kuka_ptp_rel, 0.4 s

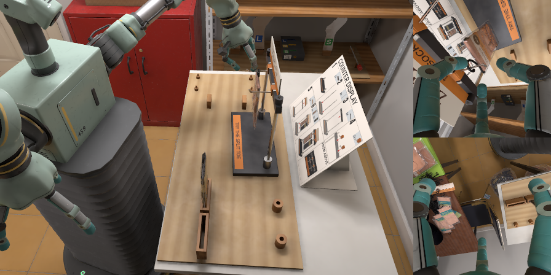R joints 147 66 -99 118 -114 155 113, 285 -340 1219, 0 0 -100, 50 87 0, 142, tips 0 -82 147, 71 41 147, -71 41 147. L joints 130 61 -107 112 -121 111 -150, 481 354 1133, 34 10 -93, -89 -28 -36, 51, tips 0 34 146, 29 -17 147, -29 -17 147. Torso joints 349. Base. Camera 656 -520 1730, -24 64 -73, 94 33 -2

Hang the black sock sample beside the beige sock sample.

R: PTP_REL {A1 0.00, A2 0.02, A3 -0.05, A4 -0.04, A5 -0.04, A6 0.00, A7 -0.07}
L: PTP_REL {A1 -2.91, A2 -7.22, A3 3.66, A4 2.16, A5 3.45, A6 0.49, A7 8.88}
L: GRIP(38.1)
L: SET_thumb({thumb_x 0.0, thumb_y -3.5, thumb_z 0.0})
L: SET_index({index_x -2.9, index_y 1.3, index_z -0.5})
L: SET_middle({middle_x 3.0, middle_y 1.3, middle_z -0.5})
